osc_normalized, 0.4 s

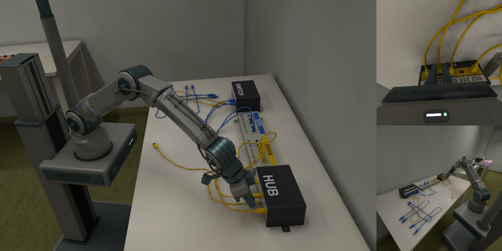R 731 -247 52, 40 10 -91, -20 98 2, 13. Base. Camera 749 -988 816, -22 81 -54, 97 21 -8

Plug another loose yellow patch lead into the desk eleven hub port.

[0.100, 0.030, -0.001, 0.008, -0.017, -0.014, 1.00, -0.001, 0.000, -0.002]
